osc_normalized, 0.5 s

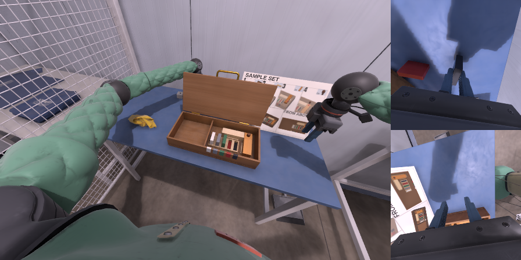R 566 -364 179, 0 0 -100, -99 11 0, 40. L 941 127 48, -20 -28 -94, 81 -59 0, 15. Base. Head 12 48. Camera 142 13 588, 65 14 -74, 20 -98 0

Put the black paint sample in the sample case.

[0.000, 0.000, 0.000, 0.000, 0.000, 0.000, 0.27, -0.037, 0.089, 0.419, 0.003, -0.002, -0.026, 1.00, 0.000, 0.000, 0.000, 0.000, 0.000]
